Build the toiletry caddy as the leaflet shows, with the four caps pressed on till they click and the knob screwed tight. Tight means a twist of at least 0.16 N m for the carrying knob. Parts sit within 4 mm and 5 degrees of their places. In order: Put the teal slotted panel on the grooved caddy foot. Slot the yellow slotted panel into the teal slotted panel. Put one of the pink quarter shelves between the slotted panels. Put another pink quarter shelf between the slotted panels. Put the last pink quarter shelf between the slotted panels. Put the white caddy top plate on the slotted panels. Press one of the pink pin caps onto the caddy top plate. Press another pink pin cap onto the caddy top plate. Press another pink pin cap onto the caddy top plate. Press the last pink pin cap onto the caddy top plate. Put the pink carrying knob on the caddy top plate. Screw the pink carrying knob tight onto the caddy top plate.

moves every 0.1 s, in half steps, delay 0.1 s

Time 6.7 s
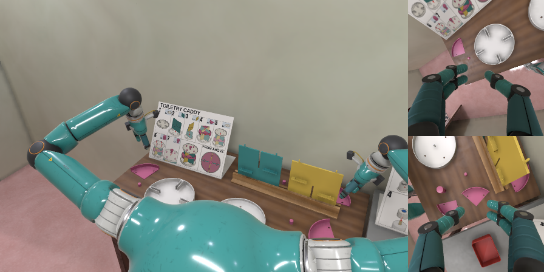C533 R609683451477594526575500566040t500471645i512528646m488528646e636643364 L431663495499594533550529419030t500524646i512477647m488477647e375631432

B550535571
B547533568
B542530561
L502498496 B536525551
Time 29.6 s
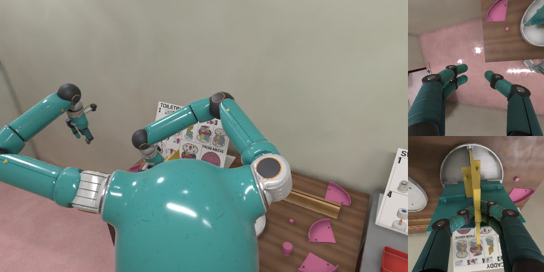C533 R447701495513592537412494547000t500492645i512508646m488508646e508621484 L375663503488594531574529439030t500524646i512477647m488477647e343631426

R500512500
hold
hold
hold
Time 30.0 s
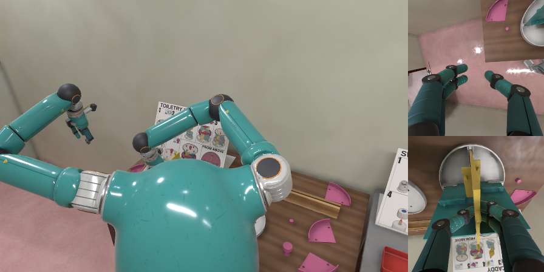C533 R447704495513592537412493547000t500492644i512508646m488508646e508623484 L375663503488594531574529439030t500524646i512477647m488477647e343631426

R500502500t500514494i500488495m500488495
Rt500499500i500499500m500499500
Rt500498500i500501500m500501500
Rt500498500i500503500m500503500
Rt500497499i500504499m500504499
Rt500493500i500508500m500508500
Rt500492500m500507500
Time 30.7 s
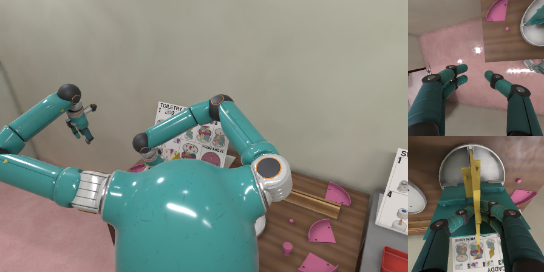C533 R447704496513592537412493547006t500488645i512511646m488511647e508623484 L375663504488594531574529439030t500524646i512477647m488477647e343631426

Rt500495501
Rm500502500
Rt500499500
R498488494
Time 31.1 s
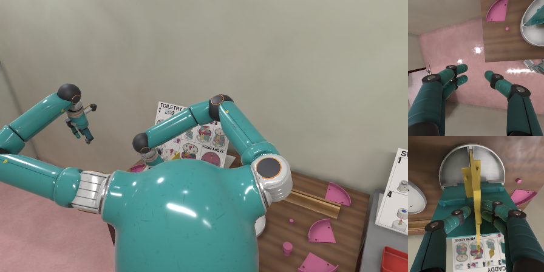C533 R447704495513592537412493547019t500481645i512518646m488518647e508623484 L375663503488594531574529439030t500524646i512477647m488477647e343631426

R495466486
R495434476t500495500i500505500m500505500
R499404466500498502500e511438486
R523398467494494512500e558434500
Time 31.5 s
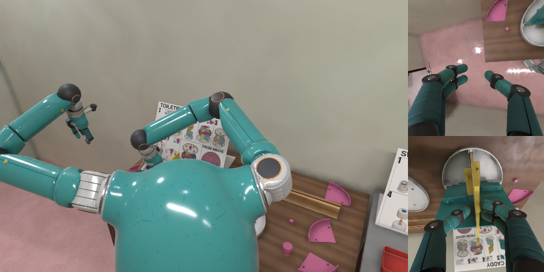C533 R446697492513592537412493547022t500480645i512519646m488519647e508619483 L375663504488594531574529439030t500524646i512477647m488477647e343631426

R565412481485488529500e637454524
R602440500480484539500e695486530
R625468515482482537500
R633490524489484524500
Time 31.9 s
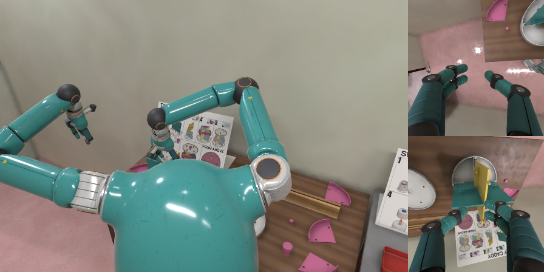C533 R458678488493595530411480541029t500476645i512523647m488523647e534609486 L374663503489594531574529439030t500524646i512477647m488477647e343631426

R631508527498486504500
R627516529504488490500
R625524533505488484500e604506456
R625528535505488484500
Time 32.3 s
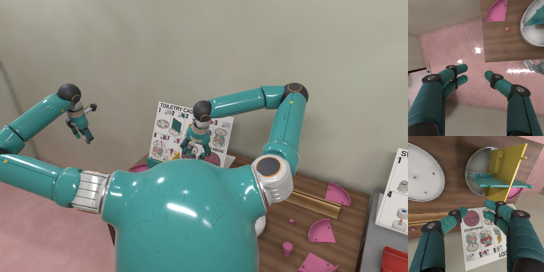C533 R486678493482595526408474531030t500476645i512523647m488523647e570614481 L375663503489594531574529439030t500524646i512477647m488477647e343631425

R625530535505488484500
R625532531505488482500
R623532529505486482500
R623532527505486482500
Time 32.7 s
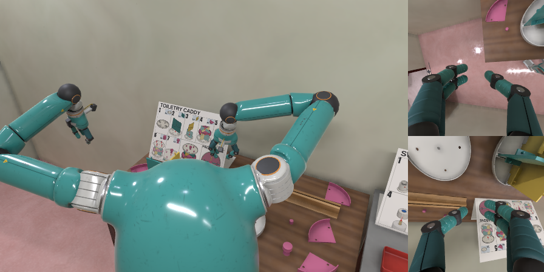C533 R513685500491595528404484521030t500476645i512523647m488523647e590617469 L375663503489594531574529439030t500524646i512477647m488477647e343631426

R625532523503486482500e561504432
R625532519501486482500
R625530515501486482500
R626530511501486482500
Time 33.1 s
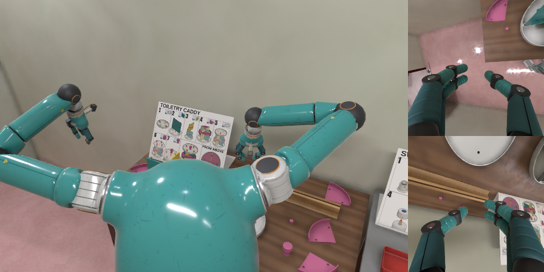C533 R540692506500595530401496510030t500476645i512523647m488523647e604619454 L375663503489594531574529439030t500524646i512477647m488477647e343631426

R628532509499486482500
R628532505499486484500
R626532501499486484500
R626532497497486484500
